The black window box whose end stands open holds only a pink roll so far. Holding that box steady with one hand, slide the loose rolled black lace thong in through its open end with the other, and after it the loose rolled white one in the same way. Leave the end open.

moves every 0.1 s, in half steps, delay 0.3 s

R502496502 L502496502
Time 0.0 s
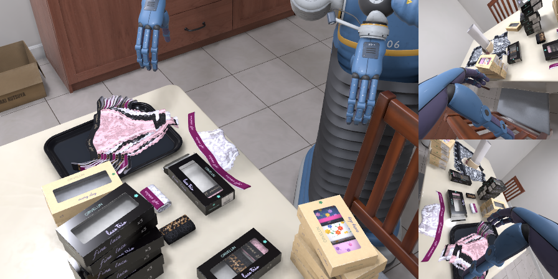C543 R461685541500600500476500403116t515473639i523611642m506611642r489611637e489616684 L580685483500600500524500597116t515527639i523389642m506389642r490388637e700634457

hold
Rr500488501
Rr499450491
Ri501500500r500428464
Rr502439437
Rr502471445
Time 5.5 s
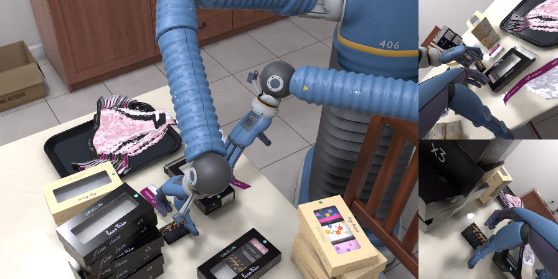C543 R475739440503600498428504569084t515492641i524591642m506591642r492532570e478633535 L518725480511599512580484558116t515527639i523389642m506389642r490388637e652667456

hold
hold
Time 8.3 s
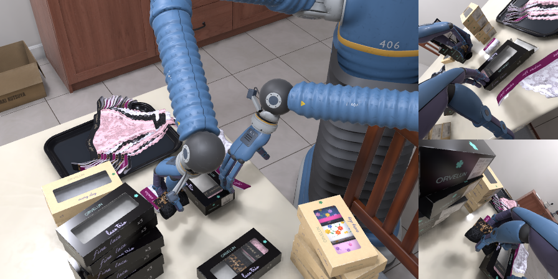C543 R472731447503600498427504568018t515524644i524557642m506558642r492533565e474628544 L518738480509599511580486558116t515527639i523389642m506390642r490388637e652670456

R473496562496502494500i500498500e457516561
R469496580494502492500 Lm500498501
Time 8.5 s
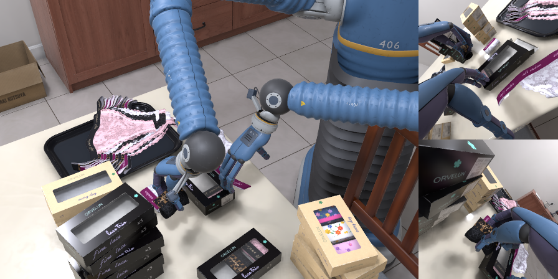C543 R472731448503600498427504568018t515524644i524557642m506557642r491533564e474627544 L518738480509599511580486558116t515527639i523389642m506390642r490388637e652670456

R475502594490504492500
R485504600488506490500t500504500i499498499m500498499 Lm500497501
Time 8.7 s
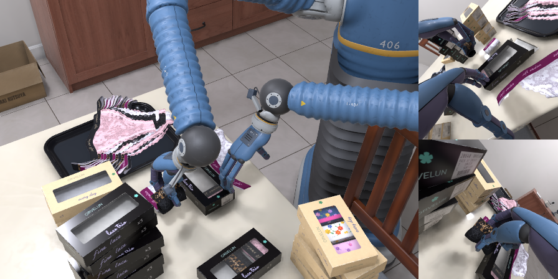C543 R470731452504600496428505569017t515525644i524556642m506557642r491533564e472627549 L518738480509599511580486558116t515527639i523389642m506390642r490388637e652670456

R496508604488508488500
R506510604488508486500e446554623
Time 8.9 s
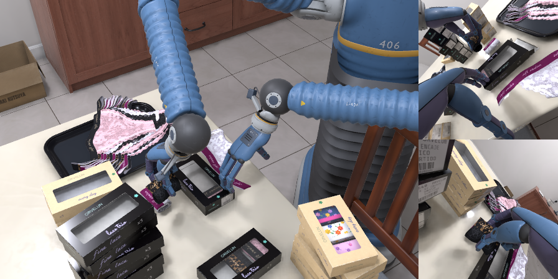C543 R466731461507600493429510569016t515525644i524556642m506557642r491533564e466629558 L518738480509599511580486558116t515527639i523389642m506390642r490388637e652670456

R510514604488508486500t501503500m500498500
R510514602486508486500t501502500r500500501 Lm501497500
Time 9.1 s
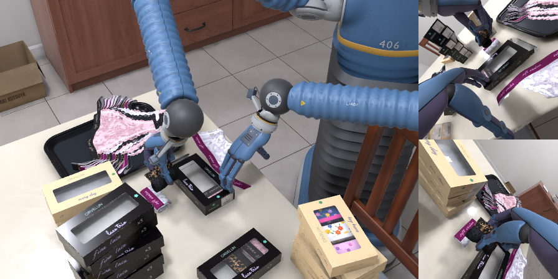C543 R465732471510599488431516570016t514525644i523556642m506557642r491533564e460631571 L518738480509599511580486558116t515527639i523389642m506389643r490388637e652670456

R511512594488506488500
R511512580490506490500i500499500r501500502
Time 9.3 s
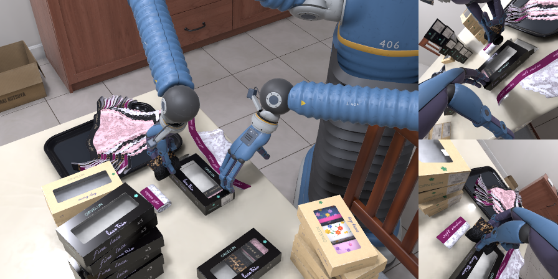C543 R466734482515597483434523571015t514526644i523556642m506557642r491533564e454636585 L518738480509599511580486558116t515527639i523389642m506389643r490388637e652670456

R511516556492504492500t500501500
R512520532496502494500m500499500r500499502
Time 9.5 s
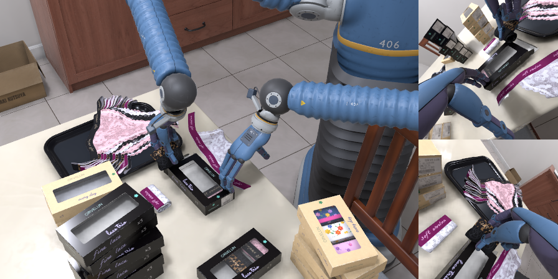C543 R468736492519595477437530572015t515526644i523556642m506556642r491533564e450644599 L518738480509599511580486558116t515527639i523389642m506389642r490388637e652670456

R510524514498502496500
R510524504t500501500r500499502 L504502500m500498500
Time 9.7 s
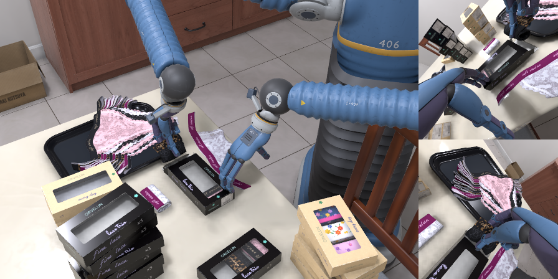C543 R469737500522594473439535572015t515526644i523556642m506556642r491533565e447653612 L518738480509599511580486558116t515527639i523389642m506389642r490388637e652670456

R506514500
hold
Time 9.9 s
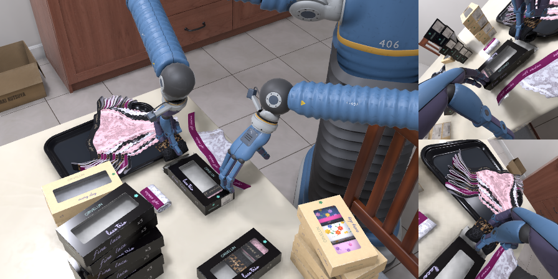C543 R470740502524593472440537571016t515525644i523556642m506557642r491532566e446659617 L518738480509599511580486558116t515527639i523389642m506389642r490388637e652670456

hold
Rt500503500
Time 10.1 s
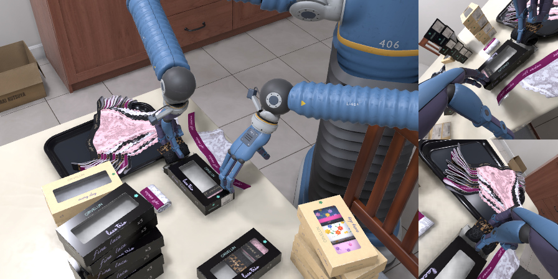C543 R471743502524593471441537572016t515525644i523556642m506557643r491532567e446660617 L518738480509599511580486558116t515527639i523389642m506389642r490388637e652670456

Rm500498499
R502496502r500501499
R502496500
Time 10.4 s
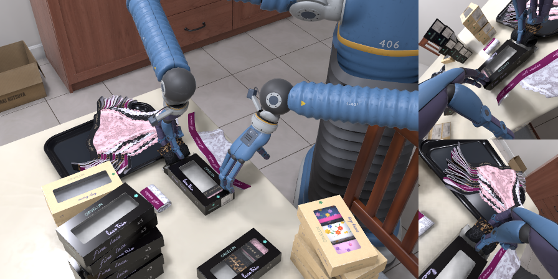C543 R470743502524593471441537572017t515525644i523556642m506557643r491532568e446660617 L518738480510599511580486558116t515527639i523389642m506389642r490388637e652670456

R502498500
Rt500502500
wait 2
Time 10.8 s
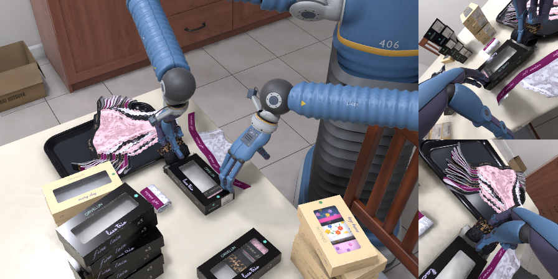C543 R470743502524593471441537572016t515525644i523556642m506557642r491532567e446660617 L518738480510599511580486558116t515527639i523389642m506389642r490388637e652670456

R504490500498502500500t500499500i500502500m500502500r500499501
R504486500496502498500t500486500i501515502m500515501r500499502
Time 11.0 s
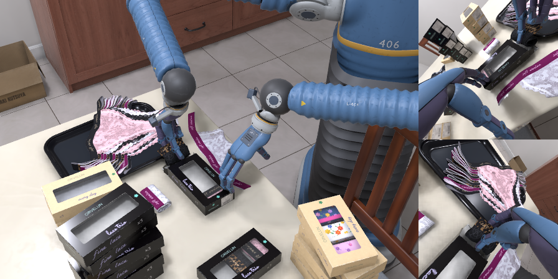C543 R470743502524593471441537572016t515525644i523556642m506557642r491533567e446660617 L518738480509599511580486558116t515527639i523389642m506389642r490388637e652670456

R508486496496504498500t500472498i500524501m500527500r500499503
R510490490496504496500t500471497i500528500m500523500r500500503
R516492482496504496500t500480497i499521498m500520499e500490482
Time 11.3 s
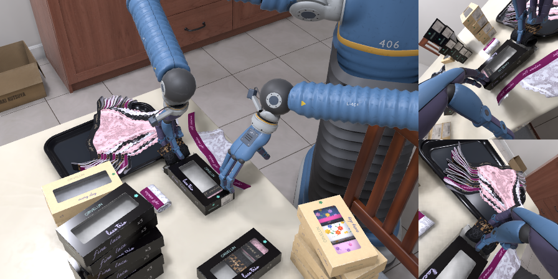C543 R471743502524593471442538572017t515524644i523557642m506557642r491532567e446660617 L518738480509599511580486558116t515527639i523389642m506389642r490388637e652670456

R518492476496504498500m500510499 Lm500499501
R522492472494504496500i500504499m500506499
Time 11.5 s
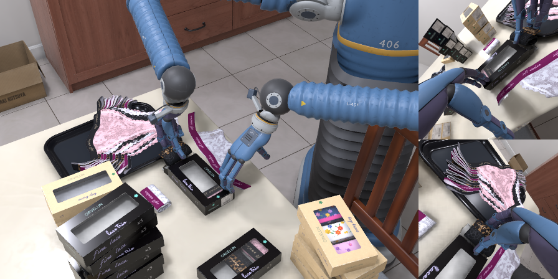C543 R471742502524592469443539572045t515511644i524571644m506571643r491532569e446660617 L518738480510599511580486558116t515527639i523389642m506389642r490388637e652670456

R524492470492504494500
R520498474492502494500
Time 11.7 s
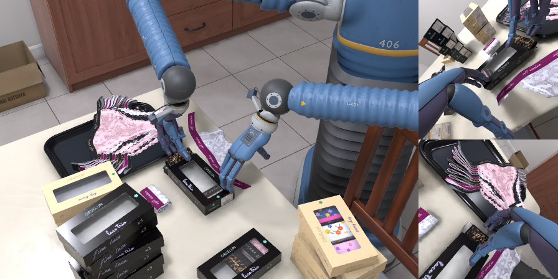C543 R472741500525591468444541572077t515494642i524587643m506585643r491532570e446659616 L518738480510599511580486558116t515527639i523389642m506388642r490388637e652670456

R518502478492502496500
R518504480492500496500
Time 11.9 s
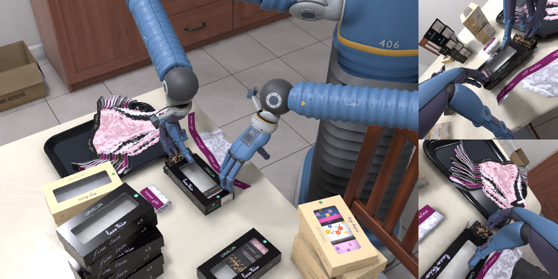C543 R475740496526590466446543572084t515492641i523591642m506591642r491532571e446657613 L518738480509599511580486558116t515527639i523389642m506389642r490388637e652670456

R520504480
R518504480498500498500
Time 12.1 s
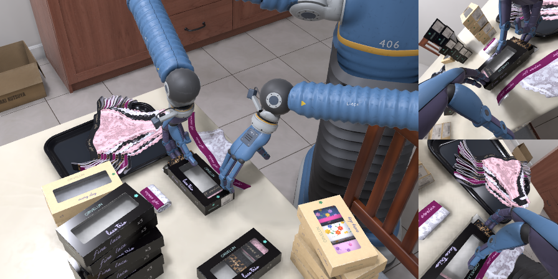C543 R477740493527589463448546572085t515491641i524591642m506591642r491532571e447655611 L518738480509599511580486558116t515527639i523389642m506389642r490388637e652670456

R514502482
R510498490
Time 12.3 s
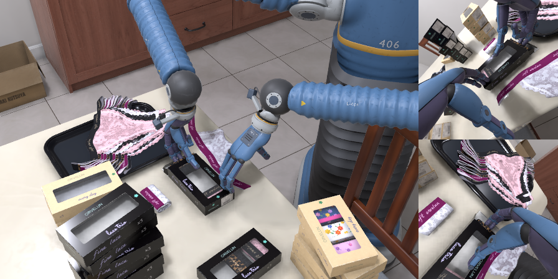C543 R478741491529587460449549570085t515491641i524591642m506591642r491532571e447654610 L518738480509599511580486558116t515527639i523389642m506389642r490388637e652670456

R506496496
R502496502
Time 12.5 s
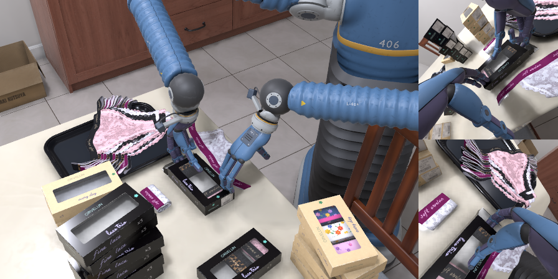C543 R480742488529587460449550570085t515491641i524591642m506591642r491532571e447652606 L518738480509599511580486558116t515527639i523389642m506389642r490388637e652670456

R496494508 Lm499500501
R492488518
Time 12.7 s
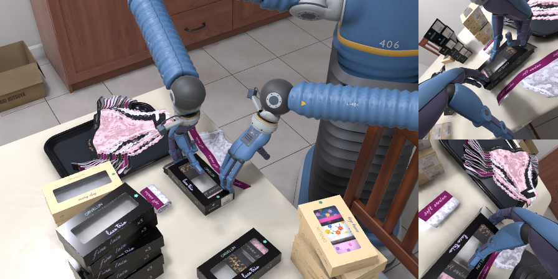C543 R481742487529587460449550570085t515491641i524591642m506591642r491532571e448651605 L518738480509599511580486558116t515527639i523389642m506389642r490388637e652670456

R488482522504500502500
R488472522508500506500
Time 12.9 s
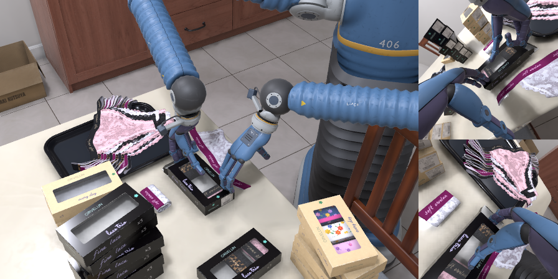C543 R481742487529587460449550570085t515491641i524591642m506591642r491532571e448651604 L518738480509599511580486558116t515527639i523389642m506389642r490388637e652670456

R490466516510500508500
R496474510
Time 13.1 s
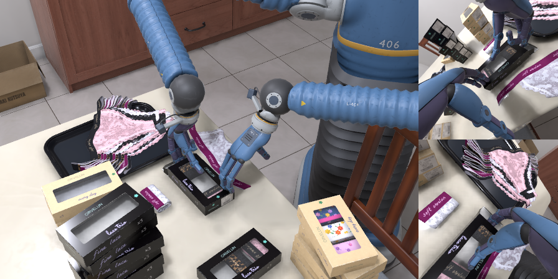C543 R480742488529587460449550570085t515491641i524591642m506591642r491532571e447652607 L518738480509599511580486558116t515527639i523389642m506389642r490388637e652670456

hold
hold
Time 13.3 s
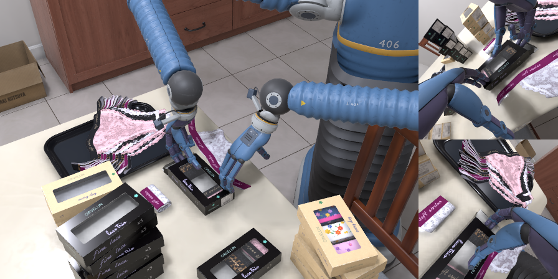C543 R479740491528588462448547571085t515491641i524591642m506591642r491532571e447652608 L518738480509599511580486558116t515527639i523389642m506389642r490388637e652670456

hold
R498494496502488504500t500503500i500496500m500497500
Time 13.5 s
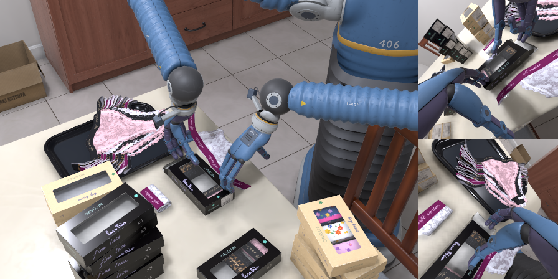C543 R478737492526590464447544573085t515491641i524591642m506591642r491532571e448651608 L518738480509599511580486558116t515527639i523389642m506389642r490388637e652670456

R494490492504474508500t500505500i500495500m500495500e504488476 Lm501500500
R488486486508460512500t500505501i500495500e506480468
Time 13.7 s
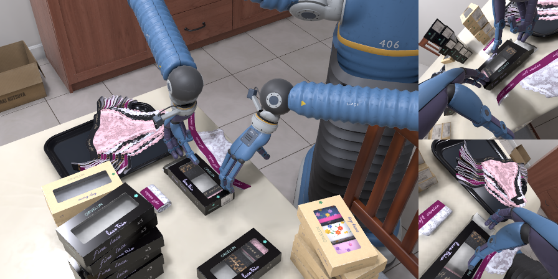C543 R478737492526590464447544573085t515491641i524591642m506591642r491532571e448651608 L518738480509599511580486558116t515527639i523389642m506389642r490388637e652670456

R484484482510450516500i500499500m500499500e509474464
R482480476510440518500t500504501i500497500m500497500r500500497 Lm500500501
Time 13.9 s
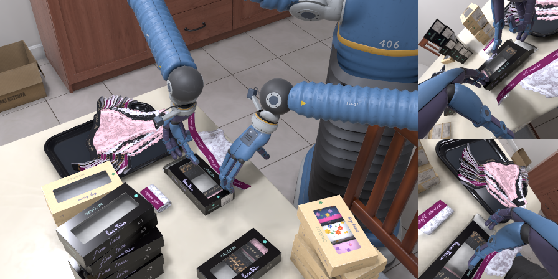C543 R477737491527590467442543570081t515493641i524589642m506590642r491532571e448650608 L518738480509599511580486558116t515527639i523389642m506389642r490388637e652670456

R484482474510436518500t500501500i500499500m500499500r500499500
R484484474510436518500t500504501i500498500m500498500r500500498 L502500502
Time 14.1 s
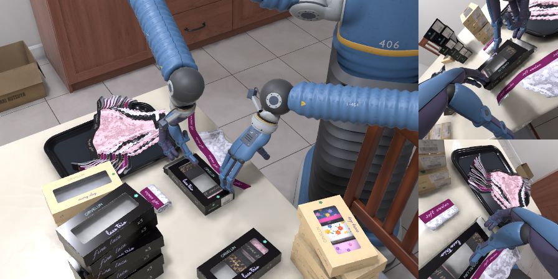C543 R475736490527593474430538561074t515497642i524586642m506587642r491532571e448648605 L518738480509599511580486558116t515527639i523389642m506389642r490388637e652670456

R486488474508436520500t500499499i500501500r500500501
R488490472504436522500i500501500r500500501
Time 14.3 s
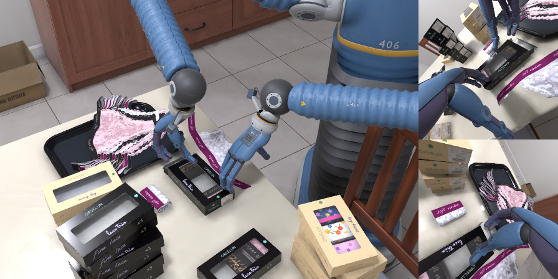C543 R473734488526595484416530544072t515499643i524585642m506586642r491532569e449645602 L518738480509599511580486558116t515527639i523389642m506389642r490388637e652670456

R490494470498436522500i500501500
R492498468496436520500e496510502
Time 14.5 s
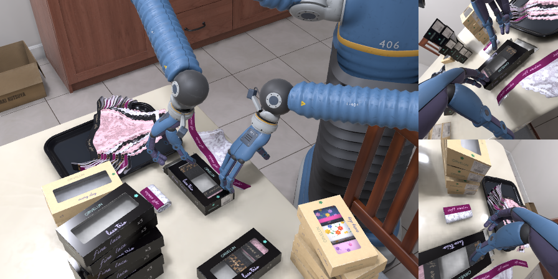C543 R471733486522597493406523524070t515500643i524585642m506585642r491531569e451641599 L518738480510599511580486558116t515527639i523389642m506389642r490388637e652670456

R494502470494436520500
R494504472494438520500i500499500
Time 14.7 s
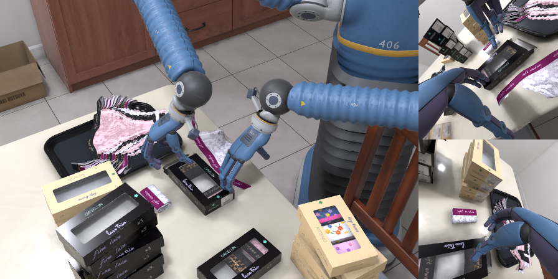C543 R470733483516599499401516501070t515500643i524585642m506585642r491531570e452639597 L518738480510599511580486558116t515527639i523389642m506389642r490388637e652670456

R492506472494442520500
R484514472494456514500
